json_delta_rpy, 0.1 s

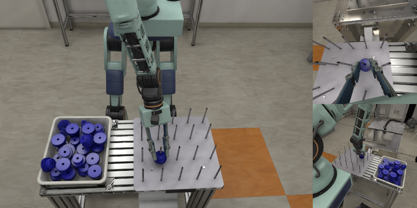R 505 64 62, 48 13 -86, 27 -96 0, 33. Base. Camera 958 -6 871, -64 6 -76, 5 100 4

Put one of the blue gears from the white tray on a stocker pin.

{"arm": {"position": {"x": 0.0, "y": 0.0, "z": -4.5}, "rotation": {"roll": 0.1, "pitch": 0.2, "yaw": 0.0}, "grip": 0.32}}
